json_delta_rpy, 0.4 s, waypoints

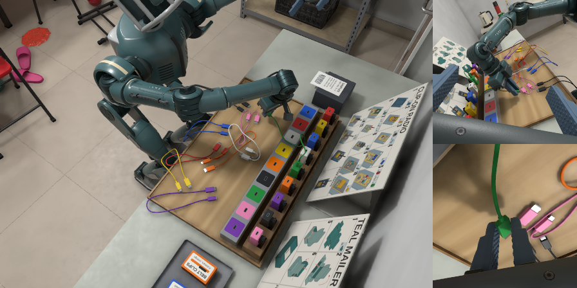R 505 23 51, -23 11 -97, -44 -90 0, 16. L 477 287 304, -8 -98 -19, -77 18 -61, 110. Base. Camera 774 -768 1081, -29 47 -84, 85 52 0

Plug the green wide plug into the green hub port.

{"right": {"position": {"x": -0.5, "y": -0.8, "z": 20.3}, "grip": 0.00}, "left": {"position": {"x": -0.9, "y": -19.4, "z": -12.9}, "rotation": {"roll": 0.6, "pitch": -0.1, "yaw": -0.3}, "grip": 0.65}, "base": {"forward": 0.0, "left": -0.1, "turn_left": 0.0}}
